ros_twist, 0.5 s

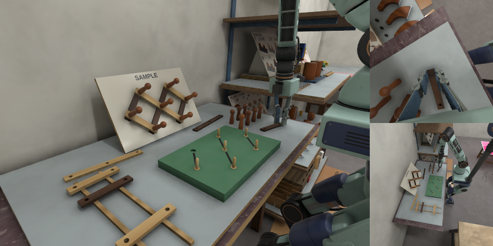R 298 -210 756, -3 -12 -99, -97 25 0, 21. Base. Camera 25 705 1073, 63 -69 -36, -74 -67 0

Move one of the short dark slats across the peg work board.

twist: {linear: {x: 0.000, y: 0.000, z: 0.000}, angular: {x: 0.00, y: 0.01, z: 0.00}}
gripper: {position: 0.037}
cmd_vel: {linear: {x: 0.000, y: 0.000}, angular: {z: 0.000}}
